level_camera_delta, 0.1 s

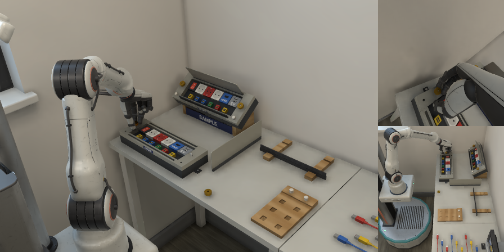R -289 850 1459, 0 100 3, 21 -3 98, 33, tips 21 41 176, 35 102 180, 9 89 177, -14 57 94, -30 55 84. Base. Camera 929, -4 52 85, 100 8 0

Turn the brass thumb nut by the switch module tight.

R506503495499500500485t500500500i496477495m500499499r500500500l500500500 B500500500
